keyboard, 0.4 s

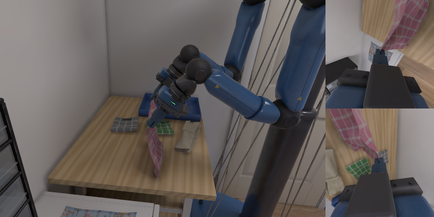R -13 354 819, -57 82 -2, -82 -57 1, 2. L -13 354 611, -57 82 2, 82 57 1, 2. Base. Camera 583, 3 44 90, 100 -6 0

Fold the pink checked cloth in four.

R> a25 f11 z2 L> a26 f11 z2
